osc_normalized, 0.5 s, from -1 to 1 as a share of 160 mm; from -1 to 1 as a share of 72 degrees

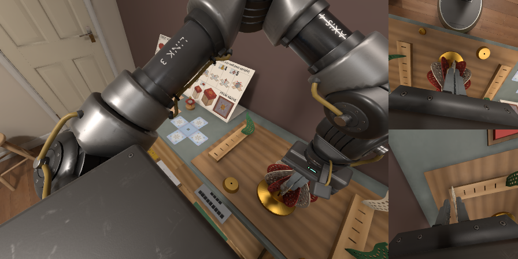R 659 -263 153, 0 0 -100, -100 4 0, 16. L 416 -3 203, 0 0 -100, 4 100 0, 1. Base. Camera 106 58 595, 48 50 -72, 72 -69 0

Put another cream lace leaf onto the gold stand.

[-0.002, 0.005, -0.237, 0.000, 0.000, 0.000, 0.71, -0.007, 0.001, -0.164, 0.000, 0.000, 0.000, 1.00, 0.000, 0.000, 0.000]
